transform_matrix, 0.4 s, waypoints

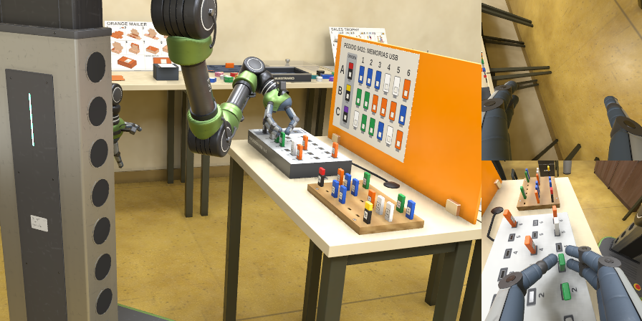R 460 -358 852, -66 -41 -63, -58 81 8, 11, tips 0 -15 144, 12 14 146, -12 14 146. L 510 221 700, 72 0 -69, -69 0 -72, 126, tips 0 75 145, 12 -74 147, -12 -74 147. Base. Camera -1029 -807 1263, 89 34 -31, 38 -93 5
right matrix: -0.478 -0.583 -0.657 0.460 -0.417 0.809 -0.415 -0.358 0.773 0.076 -0.630 0.852; gripper: 0.011; thumb: 0.000 -0.015 0.144; index: 0.012 0.014 0.146; middle: -0.012 0.014 0.146
left matrix: 0.000 -0.693 0.721 0.510 -1.000 -0.001 -0.001 0.221 0.002 -0.721 -0.693 0.700; gripper: 0.126; thumb: 0.000 0.075 0.145; index: 0.012 -0.074 0.147; middle: -0.012 -0.074 0.147
base: 0.000 0.000 0.000

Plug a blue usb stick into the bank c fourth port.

right matrix: -0.477 -0.579 -0.661 0.424 -0.417 0.811 -0.410 -0.402 0.774 0.080 -0.628 0.888; gripper: 0.017; thumb: 0.000 -0.017 0.145; index: 0.012 0.016 0.147; middle: -0.012 0.016 0.147
left matrix: 0.000 -0.693 0.721 0.510 -1.000 -0.001 -0.001 0.221 0.001 -0.721 -0.693 0.700
